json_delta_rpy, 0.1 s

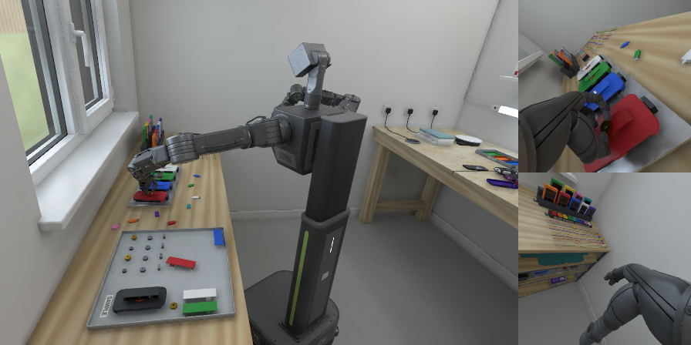R 480 -266 1083, 0 -1 -100, 100 0 0, 81, tips 13 -11 103, 20 90 104, 5 89 105, -8 34 55, -18 33 50. L 476 501 844, 0 0 -100, -84 54 0, 4, tips 7 -27 91, 24 -49 92, 5 -37 63, -8 -35 56, -18 -34 51. Base. Camera -701 952 1525, 66 -62 -42, -65 -75 8

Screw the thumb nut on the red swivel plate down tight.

{"right": {"grip": 0.99}, "left": {"grip": 0.10, "thumb": {"thumb_x": -0.7, "thumb_y": 1.6, "thumb_z": 0.0}, "index": {"index_x": 1.6, "index_y": -1.7, "index_z": -0.1}}}
